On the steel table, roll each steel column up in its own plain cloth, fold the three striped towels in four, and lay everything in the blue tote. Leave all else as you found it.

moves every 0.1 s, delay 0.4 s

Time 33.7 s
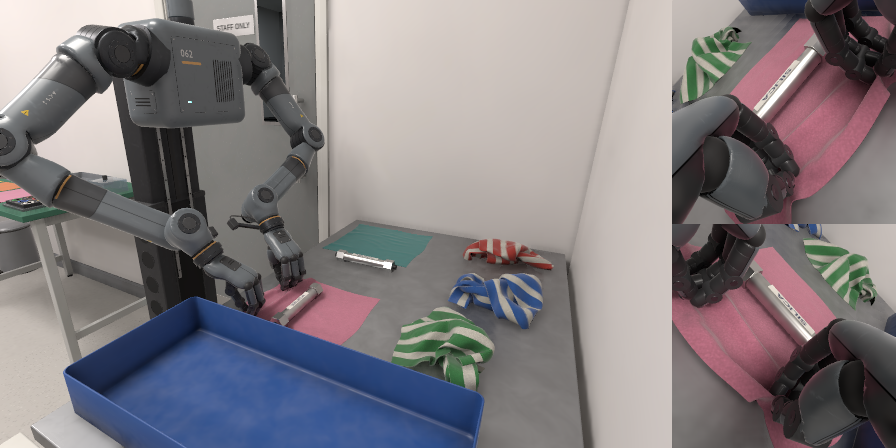C519 R452612430502600500598498482000t518546619i525558624m506557623r487557621e350522423 L470611461501600498431502572000t517452619i524444623m506445622r487445621e479533561

Lr500501500
R500500500 L501500500
R501497500 L501497500i499513495
R502493499e502493492 L501493499t503488494e505496499
R503490498e503491490 L502490498m500503499r500501500
R503489498i499486495e502493492 L503490498t503488494
R504489498e502494494 L503490498t500510504i500501500m500498502r500502500
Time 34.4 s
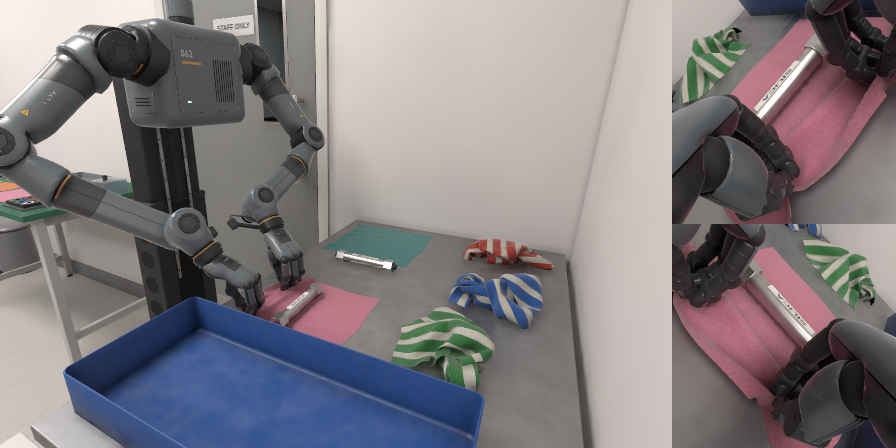C519 R452612430502600500598498482000t518546620i525558624m506556623r487554621e350522423 L470611461501600498431502572000t517451619i524445624m506447622r487448621e480533561

R505490498e503494494 L504489498t500507504i500504500m500501502r500504500
R506489497500499500500t502514494r500499500e504494493 L506488497t500506504m500502502r500499500
R508488496 L508489496t500503502i500503500m500499501r500499500
R510488494 L509488495t501498499i500503499m500501499r500498500
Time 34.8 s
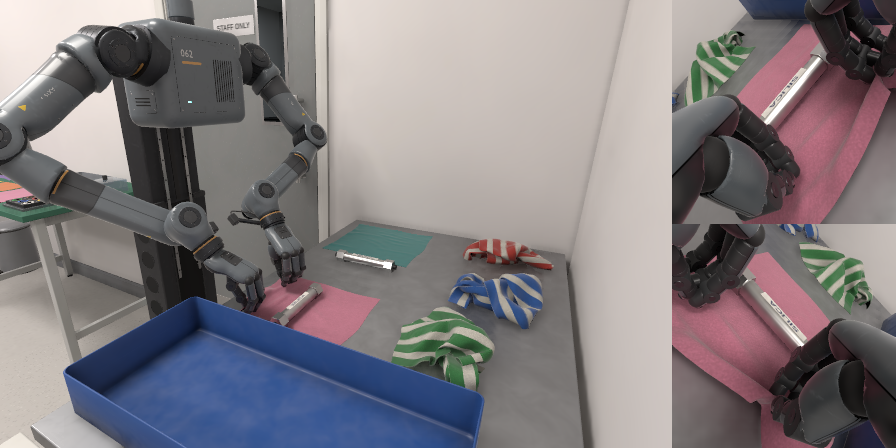C519 R453608429502600500598498482000t518546620i525558624m506556623r487554621e351519419 L471607460501600498431502572000t517451619i524444624m506447623r487449621e482531561

R509489494m500495499 L509488494t501496499i500503499m500501499
R505493497m500495498 L506493497t501489496i499507497m500504498
Ri499485494 L502498499t501494498i500504498m500502499
Rt502515494m500495498r500499500 Lt501498499i500502499m500501500
